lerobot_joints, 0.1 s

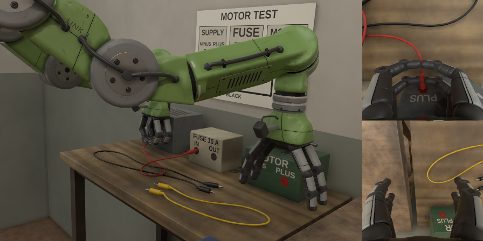R joints 21 -26 68 62 133 130 21, 422 -332 82, 0 0 -100, -1 100 0, 126, tips 18 -74 147, 18 74 147, -18 74 147, -18 -74 147. L joints -2 3 35 61 45 -127 -47, 512 184 30, -6 1 -100, 8 100 0, 0, tips 19 3 130, 18 -11 130, -18 -11 129, -18 10 129. Torso joints 824. Base. Camera -144 -673 336, 65 73 -21, 75 -66 4
{"right_j1.pos": 21.4, "right_j2.pos": -26.5, "right_j3.pos": 68.0, "right_j4.pos": 62.0, "right_j5.pos": 132.9, "right_j6.pos": 130.2, "right_j7.pos": 21.0, "right_grip.pos": 100, "right_thumb_x.pos": 18.4, "right_thumb_y.pos": -73.8, "right_thumb_z.pos": 146.7, "right_index_x.pos": 18.4, "right_index_y.pos": 73.7, "right_index_z.pos": 146.7, "right_middle_x.pos": -18.4, "right_middle_y.pos": 73.7, "right_middle_z.pos": 146.7, "right_ring_x.pos": -18.4, "right_ring_y.pos": -73.7, "right_ring_z.pos": 146.7, "left_j1.pos": -1.9, "left_j2.pos": 2.9, "left_j3.pos": 34.9, "left_j4.pos": 60.6, "left_j5.pos": 44.9, "left_j6.pos": -127.3, "left_j7.pos": -47.2, "left_grip.pos": 0, "left_thumb_x.pos": 18.6, "left_thumb_y.pos": 2.9, "left_thumb_z.pos": 129.8, "left_index_x.pos": 18.4, "left_index_y.pos": -10.9, "left_index_z.pos": 129.7, "left_middle_x.pos": -18.4, "left_middle_y.pos": -11.1, "left_middle_z.pos": 129.1, "left_ring_x.pos": -18.4, "left_ring_y.pos": 9.7, "left_ring_z.pos": 128.6, "t1.pos": 823.7, "forward.pos": 0.0, "left.pos": 0.0, "turn_left.pos": 0.0}

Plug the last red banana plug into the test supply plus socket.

{"right_j1.pos": 21.2, "right_j2.pos": -26.0, "right_j3.pos": 67.7, "right_j4.pos": 61.7, "right_j5.pos": 132.9, "right_j6.pos": 130.1, "right_j7.pos": 21.2, "right_grip.pos": 100, "right_thumb_x.pos": 18.4, "right_thumb_y.pos": -73.8, "right_thumb_z.pos": 146.7, "right_index_x.pos": 18.4, "right_index_y.pos": 73.6, "right_index_z.pos": 146.7, "right_middle_x.pos": -18.4, "right_middle_y.pos": 73.6, "right_middle_z.pos": 146.7, "right_ring_x.pos": -18.4, "right_ring_y.pos": -73.6, "right_ring_z.pos": 146.7, "left_j1.pos": -1.9, "left_j2.pos": 6.1, "left_j3.pos": 33.6, "left_j4.pos": 58.0, "left_j5.pos": 44.3, "left_j6.pos": -126.2, "left_j7.pos": -47.0, "left_grip.pos": 0, "left_thumb_x.pos": 18.4, "left_thumb_y.pos": -10.8, "left_thumb_z.pos": 115.1, "left_index_x.pos": 18.4, "left_index_y.pos": 4.3, "left_index_z.pos": 121.8, "left_middle_x.pos": -18.4, "left_middle_y.pos": 14.3, "left_middle_z.pos": 111.1, "left_ring_x.pos": -18.4, "left_ring_y.pos": -14.2, "left_ring_z.pos": 110.1, "t1.pos": 823.7, "forward.pos": 0.1, "left.pos": 0.0, "turn_left.pos": 0.0}
